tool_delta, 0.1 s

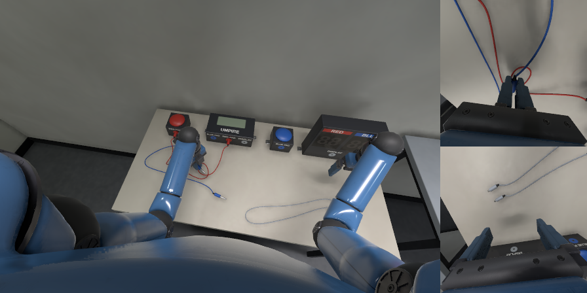R 492 707 302, 0 100 0, -99 0 17, 94. L -105 810 390, 4 100 -5, 70 0 71, 12. Base. Camera 869, 0 85 52, 100 0 0

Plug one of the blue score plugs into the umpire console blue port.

R500500500 L499508493498500472488 B500500500
